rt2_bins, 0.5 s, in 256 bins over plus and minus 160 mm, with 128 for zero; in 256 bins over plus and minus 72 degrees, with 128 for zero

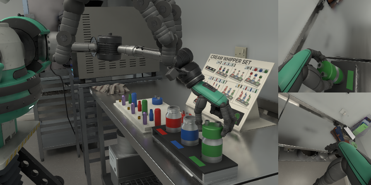R 339 -403 398, -1 0 -100, 98 -19 -1, 96, tips 15 -12 123, 21 106 124, 4 106 125, -13 107 122, -28 104 102. L 590 4 131, 1 -1 -100, -83 55 -1, 50, tips 15 -14 124, 24 -79 125, 6 -80 125, -10 -41 57, -22 -42 51. Base. Camera 351 -692 426, 5 97 -25, 100 -6 -3

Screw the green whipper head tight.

0 128 128 128 128 128 128 0 128 128 128 128 128 128 128 128 128 128 128 128 128 128 128 128 129 118 128 129 107 163 129 122 124 128 130 127 128 130 127 128 127 128 128 128 128 128 128 128
